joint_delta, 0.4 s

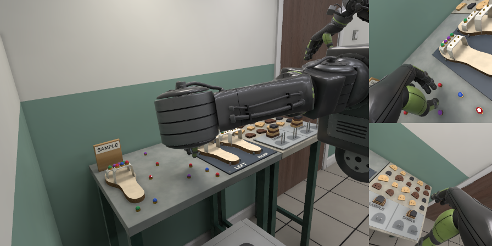R joints 121 68 -78 121 -89 96 -127, 394 -270 351, 0 0 -100, 100 0 0, 96, tips 15 -12 123, 21 106 124, 4 106 125, -13 107 122, -28 104 102. L joints 100 92 -113 125 64 -47 35, 399 356 77, -1 -5 -100, -99 13 0, 16, tips 15 -31 125, 24 -62 125, 6 -62 125, -10 -40 66, -21 -39 60. Torso joints 378. Camera -267 688 424, 86 -40 -30, -44 -90 -7

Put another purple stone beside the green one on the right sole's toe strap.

R500500500501500500500500 L448538466472485587431501t500500500m500500500r500499499l500500499
